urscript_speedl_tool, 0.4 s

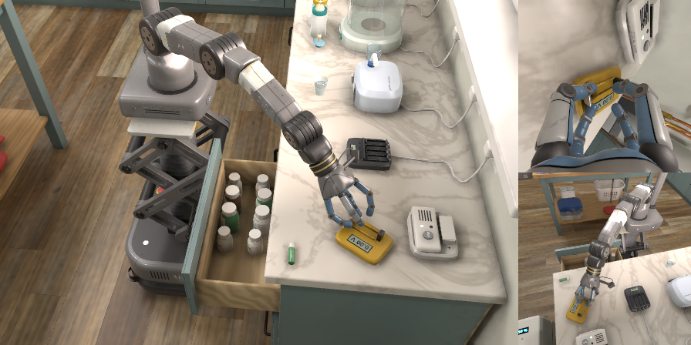R 208 886 683, 55 69 -47, -9 -51 -86, 34, tips 0 -23 124, 24 0 123, 0 24 123, -24 0 123. Camera 1131, -1 74 68, 100 1 0

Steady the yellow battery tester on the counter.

speedl(in_tool([-0.003, -0.002, 0.004, 0.00, 0.00, 0.00]), a=5)
rq_move(233)
set_thumb([0.000, 0.014, -0.006])
set_index([-0.017, 0.000, -0.007])
set_middle([0.000, -0.017, -0.007])
set_ring([0.016, 0.000, -0.006])
